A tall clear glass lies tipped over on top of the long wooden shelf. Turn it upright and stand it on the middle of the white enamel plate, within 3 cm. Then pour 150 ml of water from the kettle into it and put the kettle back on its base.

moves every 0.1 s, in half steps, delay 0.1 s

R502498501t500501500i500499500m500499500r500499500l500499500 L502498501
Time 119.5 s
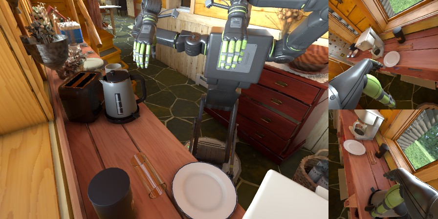C536 R486567433500600501472501404096t515488623i521606624m504606625r487607622l472604602e469556518 L557557404500600500527500596096t515512623i521394624m504394625r487393622l472396602e637512404

R502496493501502502500t500505501i500495501m500490500r500495500l500497502
R500496485499508502500t500509501i500493501m500495500l500493504
R497498476499512502500i500493501m500495500r500495500
R495496470497514505500t500503501i500498500r500494500e468580382
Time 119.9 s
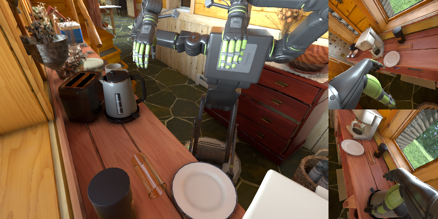C536 R485567431499600500469500405090t515495624i521599625m504600625r488602622l472600605e468558515 L557557404500600500527500596096t515512623i521394624m504394625r487393622l472396602e637512404

R496496466499514504500t500510502i500495501m500496500
R498494463499516504500t500501500i500501500m500500499r500497500
R496498449498524507500t500509501i500496501m500498500e497512420
R495498433497530511500t500515500i500492501m500497500e501492418
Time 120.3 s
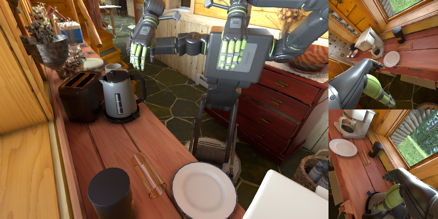C536 R484568423497600500458498409081t515501625i521596626m504598625r488597622l472597606e463571492 L557557403500600500527500596096t515512623i521394624m504394625r487393622l472396602e637511404

R494500421498532513500t501521500i500489501m500494501e504474426
R492504415499534511500t500492499i500503499m500499500e508466435 Le498498501
R491514411501534510500e512466434 Le494498502
R492520409501534510500m500503500e519468428
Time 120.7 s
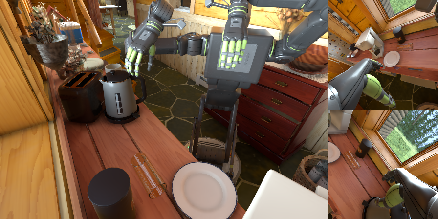C536 R481569406489599501437494423068t515510626i521591626m504594625r488597622l472597606e465567476 L557557404500600500527500596096t515512623i521394624m504394625r487393622l472396602e637512404

R495524404501532510500e525478420
R497530403501530510500e530484418
R501538402503526510500e536476423
R504544405504524507500e540474428
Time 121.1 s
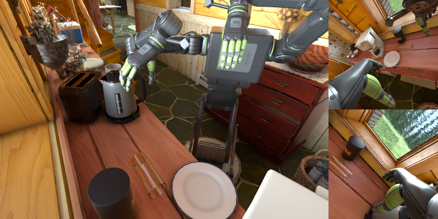C536 R479574385482598507421490439084t515498625i521596625m504596626r488597622l472597606e470561458 L557557403500600500527500596096t515512623i521394624m504394625r487393622l472396602e637511404

R505548409504520505500e545486426
R507554410504516505500e551506423
R510562414503512503500e554518426
R513566417504510501500
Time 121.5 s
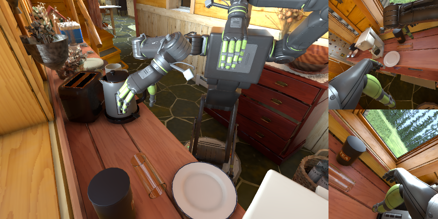C536 R480585366479597513414488451084t515498625i521596625m504596626r488597622l472597606e480558442 L557557404500600500527500596096t515512623i521394624m504394625r487393622l472396602e637511404

R515572423504506501500
R518574426504502499500
R521578429504498499500
R523580435504496499500
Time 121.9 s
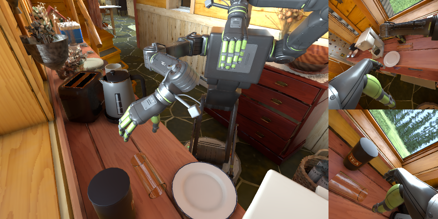C536 R482599349480596518412490454084t515498625i521596625m504596626r488597622l472597606e493562428 L557557403500600500527500596096t515512623i521394624m504394625r487393622l472396602e637511404

R523576443503494497500
R520568453503492495500
R516552468
R511536482501496498500
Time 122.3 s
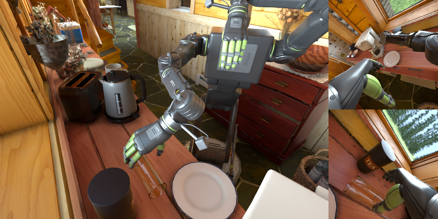C536 R486614337480596520413492451084t515498625i521596625m504596626r488597622l472597606e508569418 L557557403500600500527500596096t515512623i521394624m504394625r487393622l472396602e637511404

R508520493
hold
hold
hold
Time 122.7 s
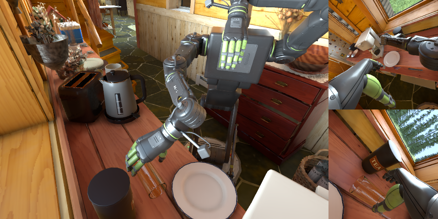C536 R487617336480596520414493450084t515498625i521596625m504596626r488597622l472597606e513571416 L557557404500600500527500596096t515512623i521394624m504394625r487393622l472396602e637511404

hold
hold
R504498505
R504496505
hold
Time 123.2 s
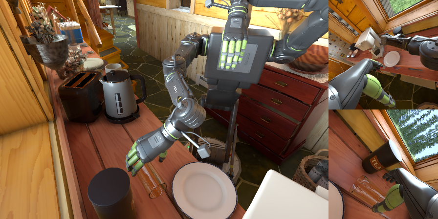C536 R488617336481596520414493450084t515498625i521596625m504596626r488597622l472597606e513571416 L557557403500600500527500596096t515512623i521394624m504394625r487393622l472396602e637511404

hold
R501506510
R497518518500498500500
R495538518
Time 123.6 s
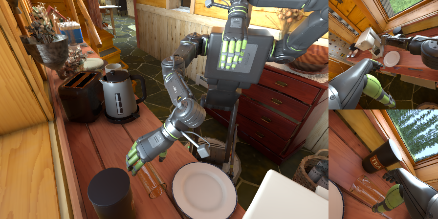C536 R487619337481596520414493450084t515498625i521596625m504596626r488597622l472597606e512571417 L557557403500600500527500596096t515512623i521394624m504394625r487393622l472396602e637511404

R495550512499500498500
R498552507
R501542502
R502532501
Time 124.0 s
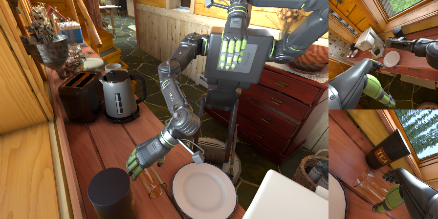C536 R486629339481596520414494449084t515498625i521596625m504596626r488597622l472597606e508577419 L557557404500600500527500596096t515512623i521394624m504394625r487393622l472396602e637511404

R502524501
R502520501
R502514501
R502506501
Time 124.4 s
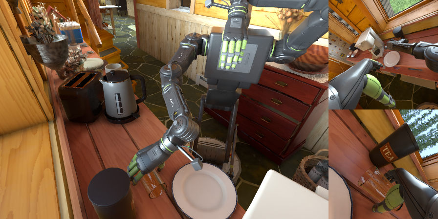C536 R486635338481596520414494449084t515498625i521596625m504596626r488597622l472597606e510580418 L557557404500600500527500596096t515512623i521394624m504394625r487393622l472396602e637511404

hold
R501498504
hold
Rt500503500i500495500m500495500r500495500l501496502
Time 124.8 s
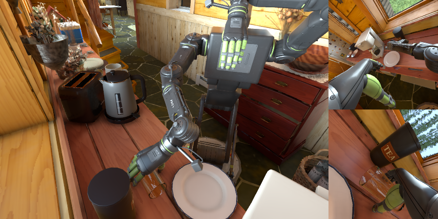C536 R486636338481596520414494449084t515498625i521596625m504596626r488597622l472597606e510581418 L557557404500600500527500596096t515512623i521394624m504394625r487393622l472396602e637511404

hold
Rr500495500
Rt500503500i500496500m500495500r500495500l500497501
Ri500495500m500495500r500495500l500492501
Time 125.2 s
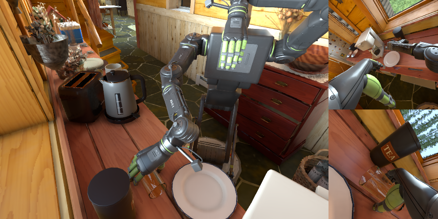C536 R486636338481596520414494449076t515501625i521592625m504592626r488592622l473593608e510581418 L557557404500600500527500596096t515512623i521394624m504394625r487393622l472396602e637511404

Rt500503500m500495500r500495500l500492501
Rt500503500i500495500m500495500r500495500l500493501
Ri500495500m500495500r500495500l500494500
Rt500503500i500495500m500495500r500495500l500495500
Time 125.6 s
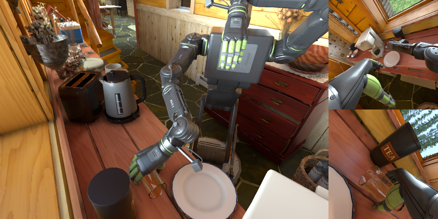C536 R486636338481596520414494449066t515504625i521586625m504585626r488585622l473584609e510581418 L557557404500600500527500596096t515512623i521394624m504394625r487393622l472396602e637511404

Ri500495500m500495500r500495500l500496500
Rt500503500i500495500m500495500r500495500l500495500
Rt500499500i500495500m500495500r500495500l500495500
Rt500498500i500495500m500495500r500495500l500496500
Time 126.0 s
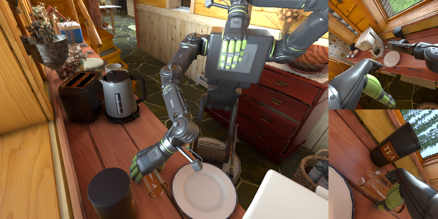C536 R486636338481596520414494449057t515507625i521579625m504579626r488579622l473577609e510581418 L557557404500600500527500596096t515512623i521394624m504394625r487393622l472396602e637511404

Ri500495500m500494500r500495500l500495500
Ri500495500m500494500r500495500l500495500
Rt500499500i500495500m500494500r500500499l500495500
Rt500499500i500495500m500494500r500501500l500495500
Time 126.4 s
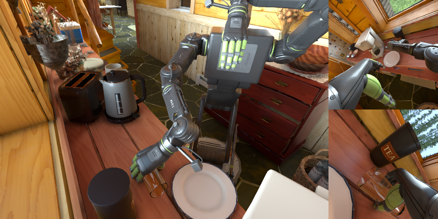C536 R486636338481596520414494449054t516504625i521573625m504573626r488574622l472572609e510581418 L557557404500600500527500596096t515512623i521394624m504394625r487393622l472396602e637511404

Ri500495500m500500499l500501500
Rt499500500i500494500
Rt499507500i500497499m500497499r500499500l500499500
Rt500521500i500491498m500492499r500498500l500499500
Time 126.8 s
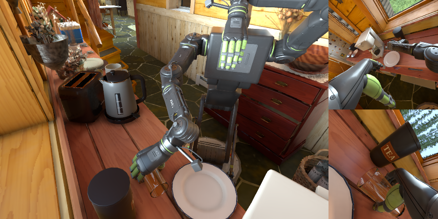C536 R486636338481596520414494449054t515501625i521569626m504572625r488576622l472572609e510581418 L557557404500600500527500596096t515512623i521394624m504394625r487393622l472396602e637511404

Rt502533497i500486496m500490498r500496499
Rt502535496i499483495m500489497r500496499l501498500
Rt502535495i499479494m500486496r500496499
Rl501497500
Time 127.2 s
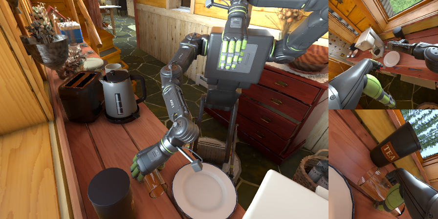C536 R486636338481596520414494449049t516506625i521570626m504571626r488573621l472570609e510581418 L557557404500600500527500596096t515512623i521394624m504394625r487393622l472396602e637511404

Rt500533495
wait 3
R502494501
hold
hold
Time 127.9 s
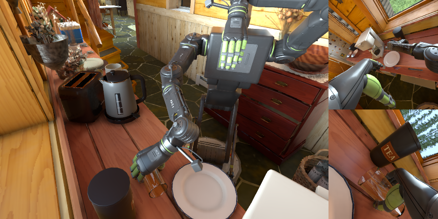C536 R486636338481596520414494449048t517506624i521569626m503570626r487572621l472569609e511581418 L557557404500600500527500596096t515512623i521394624m504394625r487393622l472396602e637511404

Rt498534495m501486495
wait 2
R503484503
R507472502
R516454497494496500500
R530442489485494500500
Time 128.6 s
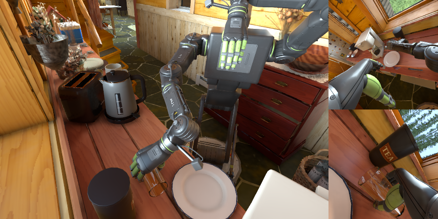C536 R486633338481596520414494449048t517506624i521569626m504570626r487572621l472569610e510580418 L557557403500600500527500596096t515512623i521394624m504394625r487393622l472396602e637511404

R546442480477490498500e479478506
R563452471470488498500
R567462466466488497500t497532495l500497499
R570472463465488495500
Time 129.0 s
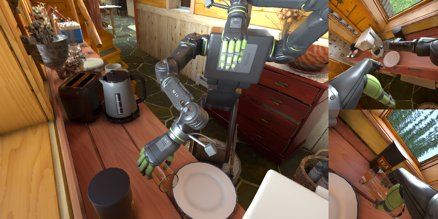C536 R495623333481598503418485445047t516507624i521568626m504570626r487572621l472570610e505576420 L557557404500600500527500596096t515512623i521394624m504394625r487393622l472396602e637511404

R569480463467488493500
R570484463467490493500
R570488463464490492500e515512494
R569490465464492490500e517514493
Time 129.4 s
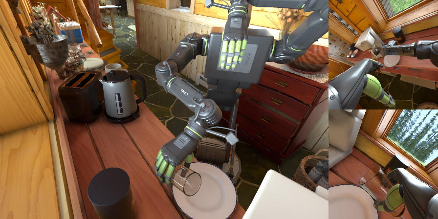C536 R509618323485596477421474444047t515507624i521568626m503569626r487572621l472569609e506578420 L557557403500600500527500596096t515512623i521394624m504394625r487393622l472396602e637511404

R564490469465494487500e519518493
R563490471466496485500e521520494
R556488478467500480500e519520494
R547486484471502477500e514520498
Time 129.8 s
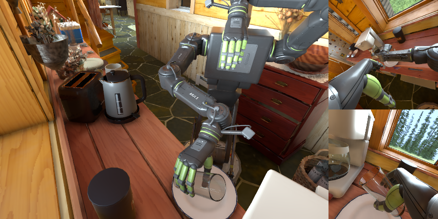C536 R523617314495587452421467448047t515507624i521568626m503569626r487572621l472569609e509582419 L557557404500600500527500596096t515512623i521394624m504394625r487393622l472396602e637511404

R541484492472506477500e511518501
R532484501472508477500t499533495m501485494l501497500e506518500
R520482513474510476500
R507482523476512474500
